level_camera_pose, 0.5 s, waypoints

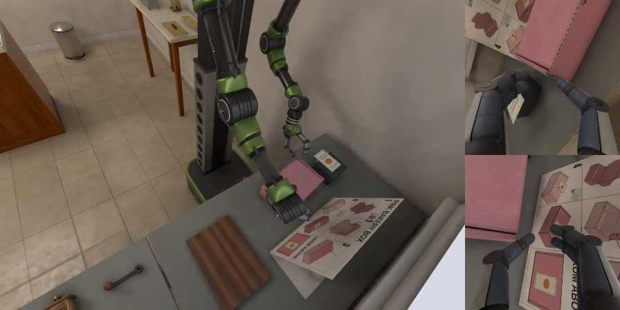R 351 763 313, 73 67 12, 63 -59 -50, 24, tips 0 -21 145, 12 20 147, -12 20 146. L 414 791 631, 34 52 -78, -62 75 23, 43, tips 0 31 145, 12 -30 147, -12 -29 146. Base. Camera 887, 9 80 60, 99 -11 0
R588691328573567512563441450024t500500500i500500500m500500500 L604698408534552422438575523043t500500500i500500500m500500500 B500500500

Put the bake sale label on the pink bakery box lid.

R578682337575564513547461420024i500499500 L624703425558534427478594527044t500501500
